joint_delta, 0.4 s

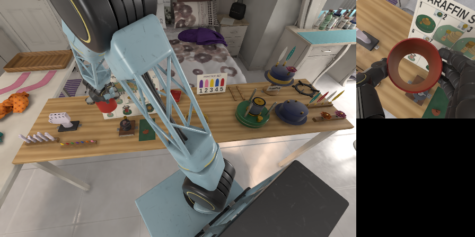R joints -25 24 -12 119 83 -5 19, 768 152 255, 64 1 -77, 4 -100 2, 101, tips 0 -65 176, 30 54 178, 0 59 178, -30 54 178. Torso joints 566. Base. Camera 1 161 871, 50 -35 -79, -57 -82 0

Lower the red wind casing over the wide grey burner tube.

R541453505577457440603485t500520500i500489499m500488500r500488499 B500500500
